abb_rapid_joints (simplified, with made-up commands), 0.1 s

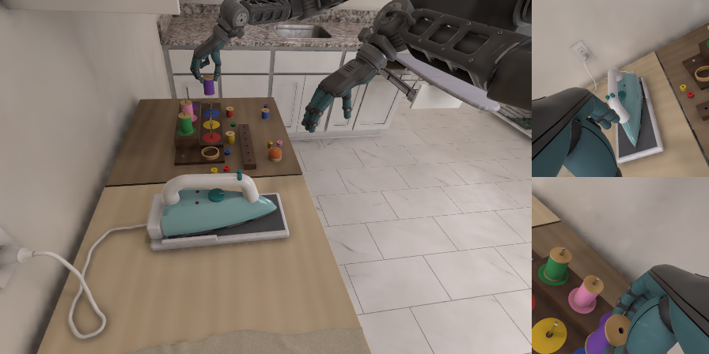R joints 14 62 -20 102 45 -59 30, 554 -428 177, 0 0 -100, 100 -9 0, 33, tips 15 23 124, 24 70 125, 6 71 125, -10 43 56. L joints 78 39 -94 136 38 -93 97, 395 60 254, 0 0 -100, -100 0 0, 96, tips 15 12 123, 21 -106 124, 4 -106 125, -13 -107 122. Torso joints 550. Base. Camera 778 494 567, -34 -65 -68, -91 42 6
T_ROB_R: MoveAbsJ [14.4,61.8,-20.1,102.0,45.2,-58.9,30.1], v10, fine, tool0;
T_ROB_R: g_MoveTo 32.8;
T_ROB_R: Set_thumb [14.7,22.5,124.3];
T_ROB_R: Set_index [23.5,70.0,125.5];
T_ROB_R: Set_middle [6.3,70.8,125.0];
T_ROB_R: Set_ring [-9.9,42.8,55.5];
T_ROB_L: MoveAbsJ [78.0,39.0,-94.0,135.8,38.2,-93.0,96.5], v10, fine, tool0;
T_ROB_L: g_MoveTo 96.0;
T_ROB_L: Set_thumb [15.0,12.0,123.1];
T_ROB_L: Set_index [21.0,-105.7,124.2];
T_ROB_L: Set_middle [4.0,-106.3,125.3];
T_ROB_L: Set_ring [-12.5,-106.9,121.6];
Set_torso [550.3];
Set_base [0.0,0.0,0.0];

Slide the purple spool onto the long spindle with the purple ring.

T_ROB_R: MoveAbsJ [24.1,57.9,-22.1,93.2,47.7,-61.6,22.5], v400, fine, tool0;
T_ROB_R: g_MoveTo 17.5;
T_ROB_R: Set_thumb [14.7,31.6,122.3];
T_ROB_R: Set_index [22.8,65.8,124.6];
T_ROB_R: Set_middle [6.3,66.8,124.3];
T_ROB_R: Set_ring [-9.9,42.4,55.8];
Set_base [0.0,-0.1,0.0];
